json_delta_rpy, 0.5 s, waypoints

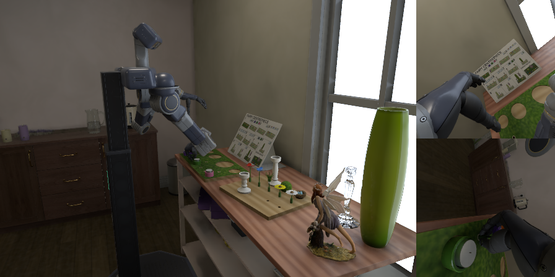R 354 266 37, 31 34 -89, -67 74 5, 2, tips 14 37 125, 23 55 125, 7 53 126, -10 43 56, -22 42 51. L 401 301 334, 34 -4 -94, -93 11 -34, 96, tips 15 12 123, 21 -106 124, 4 -106 125, -13 -107 122, -28 -104 102. Base. Camera -206 -1472 638, 35 90 -25, 93 -36 -2

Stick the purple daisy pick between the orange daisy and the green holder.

{"right": {"position": {"x": 0.2, "y": -0.8, "z": -9.6}, "rotation": {"roll": -0.4, "pitch": 0.0, "yaw": 0.1}, "grip": 0.00, "thumb": {"thumb_x": 4.4, "thumb_y": 28.9, "thumb_z": -13.5}, "index": {"index_x": -2.1, "index_y": -12.3, "index_z": -5.1}, "middle": {"middle_x": -2.0, "middle_y": -13.1, "middle_z": -8.0}, "ring": {"ring_x": -0.2, "ring_y": 0.3, "ring_z": -0.2}, "little": {"little_x": 0.4, "little_y": 0.0, "little_z": 0.0}}, "left": {"position": {"x": -0.1, "y": 0.2, "z": 0.0}, "rotation": {"roll": 0.1, "pitch": 0.0, "yaw": 0.0}}, "base": {"forward": 0.0, "left": 0.1, "turn_left": 0.0}}
